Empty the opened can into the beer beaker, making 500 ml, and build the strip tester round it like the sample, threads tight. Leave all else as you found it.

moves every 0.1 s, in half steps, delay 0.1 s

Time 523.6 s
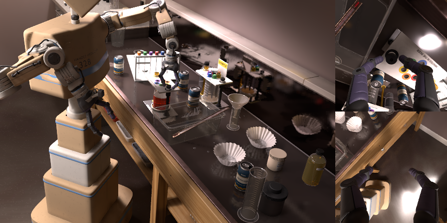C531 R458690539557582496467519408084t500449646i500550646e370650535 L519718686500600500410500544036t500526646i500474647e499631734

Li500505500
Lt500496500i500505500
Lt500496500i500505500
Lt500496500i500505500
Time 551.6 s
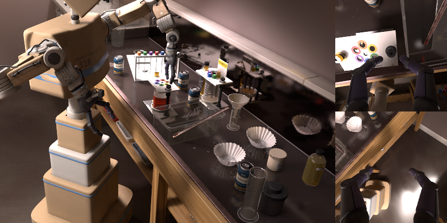C531 R458690539557582496467519408084t500449646i500550646e370650535 L519709687500600500532500405038t500528646i500473646e494621733

hold
L496494501498506498500t500495499i500507499
L492490497499512496500t500498500i500502500
L490484487499524492500t500493499i500511498
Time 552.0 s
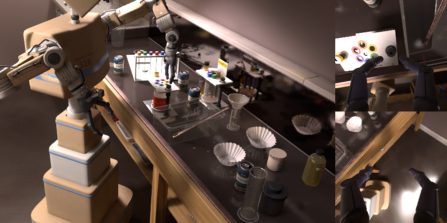C531 R458690539557582496467518408084t500449646i500550646e370650535 L519708686501600499529499404034t500526645i500476646e494620734

L489482478498536488500t500501501i500499501
L487480472498540488500t500501501i500498501
L489482472497538490500
L493488479499530492500
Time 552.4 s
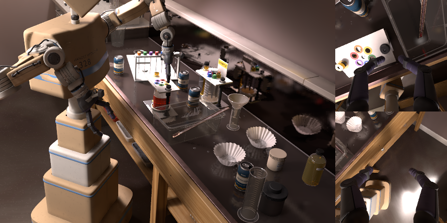C531 R458690539557582496467519408084t500449646i500550646e370650535 L517705681508600497505497400032t500525646i500477646e492617732

L496494487499520494500
hold
hold
hold
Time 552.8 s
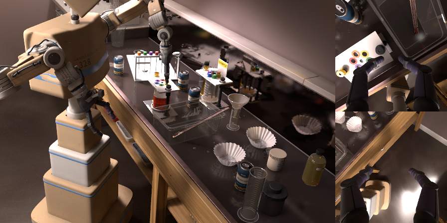C531 R458690539557582496467519408084t500449646i500550646e370650535 L516704678511599495492496400033t500525646i500476647e491616731

B499501504
B495503518
B490506535
L497496508 B485508551
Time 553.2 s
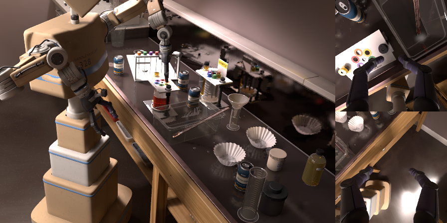C531 R462690542557582498470519407084t500449646i500550646e373650535 L515704683511599496496496400033t500525646i500476647e490616734

B482509560
B481509563
B483509558
B487508546
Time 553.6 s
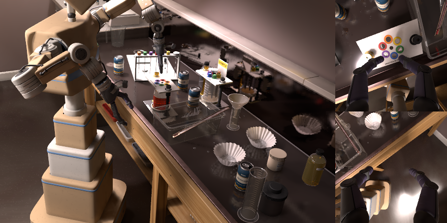C531 R479689564556582509489518402084t500449646i500550646e395650540 L504704713512599498515496401033t500525646i500476647e468615758

B491505531
B496503516
B499504514
B500509527
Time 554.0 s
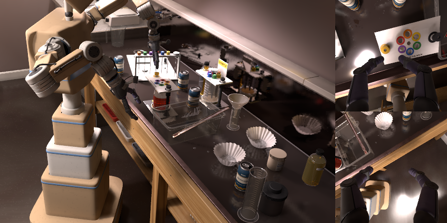C531 R486690572555582513495519402084t500449646i500550646e403650543 L500704722512599499522496403033t500525646i500476647e461616765

B499515544
B498520556
B497522562
B498521561
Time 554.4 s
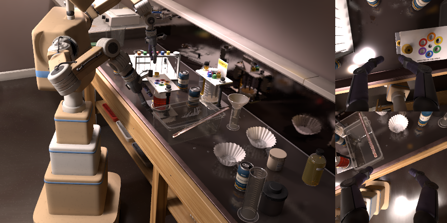C531 R500690592553582520508518402084t500449646i500550646e418650550 L494704743512599500535496406033t500525646i500476647e452616778

B498518552
B499513538
B499507521
B502504513
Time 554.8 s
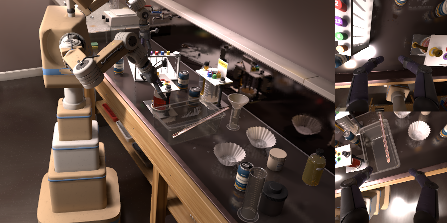C531 R511689616550582527522518404084t500449646i500550646e439650565 L485704764512599502548496412033t500525646i500476647e435615795

B506508521
B511515538
B514521553
B516524561
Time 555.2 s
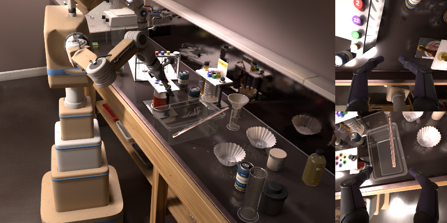C531 R519690629548582531529519406084t500449646i500550646e449650572 L482704775512599503554496416033t500525646i500476647e431616801

B516525563
B514522555
B511517543
B508510528
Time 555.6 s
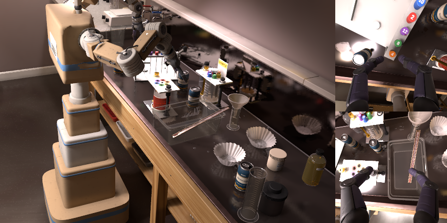C531 R533689665541582539545518413084t500449646i500550646e474650595 L471704802511599505568496427033t500525646i500476647e416616818

hold
hold
hold
hold
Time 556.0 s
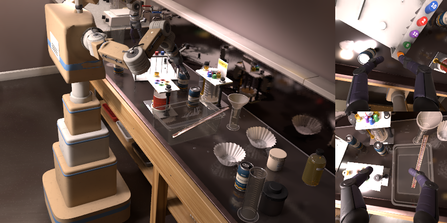C531 R535689671540582540548518414084t500449646i500550646e480650602 L468704806511599505570496429033t500525646i500476647e412615822

hold
hold
hold
hold
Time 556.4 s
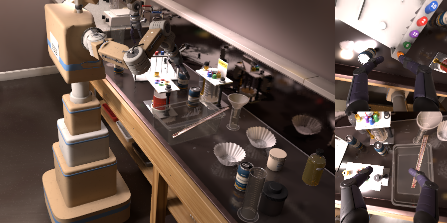C531 R535689671540582540548518414084t500449646i500550646e480650602 L468704806511599505570496429033t500525646i500476647e412616822

L497498495502508499500
L498498489505518497500
L504502478508534494500
L510506469510546493500
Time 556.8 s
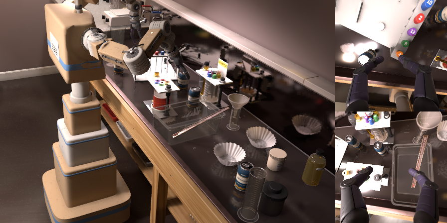C531 R535689671540582540548518414084t500449646i500550646e480650602 L469704804514599507560497420033t500525646i500476647e412615821

L513514469510544493500
L510520476506534494500
L504522488502518496500
L498520497
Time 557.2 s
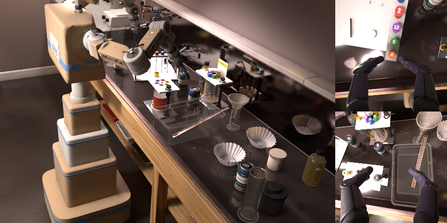C531 R535690670540582540548519414084t500449646i500550646e480650602 L472708798519598508538500408033t500525646i500476647e415616819

L496516501
L496510501
hold
hold
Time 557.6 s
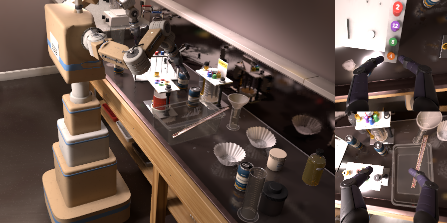C531 R535689671540582540548518414084t500449646i500550646e480650602 L472711798519598508538500408033t500525646i500476647e416618819

hold
L497500502
L497506502
L498514501
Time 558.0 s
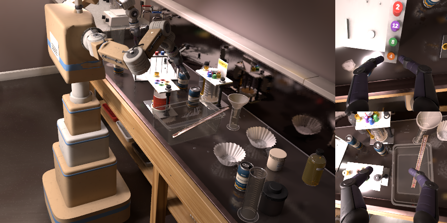C531 R535689671540582540548519414084t500449646i500550646e480650602 L472712798519598508538500408033t500525646i500476647e416618819

L497522499
L496524501
L497518502
L496510501
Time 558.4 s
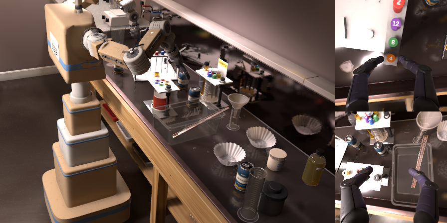C531 R535690671540582540548519414084t500449646i500550646e480650602 L472717798519598508538500408033t500525646i500476647e418621820

L497504499
hold
hold
L497498502
